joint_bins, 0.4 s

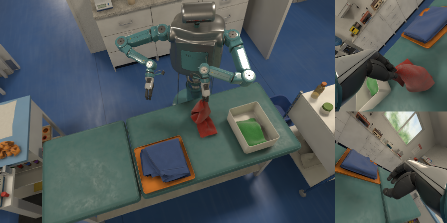R joints 73 73 -85 139 11 -67 84, 480 -261 963, 39 0 -92, 92 0 39, 26, tips 15 27 124, 21 67 126, 4 68 125. L joints 77 30 -77 128 43 -115 106, 428 113 951, -5 -2 -100, -92 -39 5, 0, tips 15 -40 125, 21 -54 127, 4 -55 126. Torso joints 293. Base. Camera 1377 151 2253, -52 -17 -84, -21 98 -7

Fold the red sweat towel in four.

128 128 128 129 128 128 128 69 128 128 128 128 128 128 128 128 128 161 117 90 142 145 130 174 0 128 128 128 128 128 128 128 128 128 127 128 128 128
